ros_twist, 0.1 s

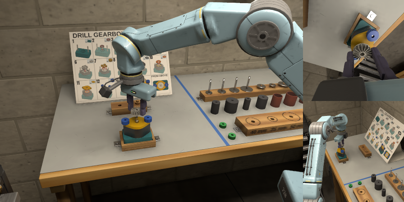R 670 -114 125, 0 0 -100, -91 42 0, 37. Base. Camera 505 486 506, 15 -85 -50, -98 -18 1

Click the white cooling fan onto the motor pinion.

twist: {linear: {x: -0.002, y: 0.005, z: -0.008}, angular: {x: 0.00, y: 0.00, z: 0.00}}
gripper: {position: 0.000}
cmd_vel: {linear: {x: 0.000, y: 0.000}, angular: {z: 0.00}}
